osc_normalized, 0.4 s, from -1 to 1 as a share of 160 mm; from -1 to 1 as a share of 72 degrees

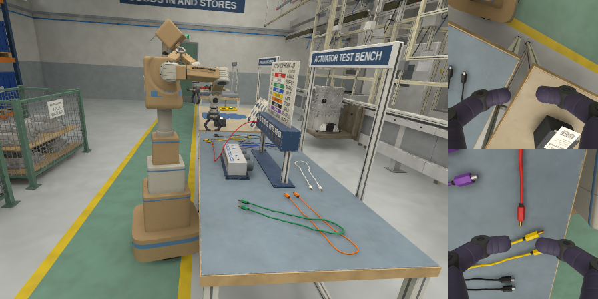R 337 -52 106, 3 13 -99, -97 23 0, 25, tips 0 -21 130, 0 20 131. L 294 366 238, 0 0 -100, -31 95 0, 25, tips 0 21 130, 0 -21 130. Base. Camera -122 -1727 550, 30 90 -32, 95 -30 5

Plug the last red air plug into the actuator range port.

[-0.011, -0.028, 0.003, 0.002, -0.002, 0.000, 0.61, 0.000, 0.000, 0.000, 0.000, 0.000, 0.000, -0.013, -0.031, 0.016, 0.004, -0.002, 0.000, 0.60, 0.000, 0.000, 0.000, 0.000, 0.000, 0.000, 0.067, 0.135, 0.000]
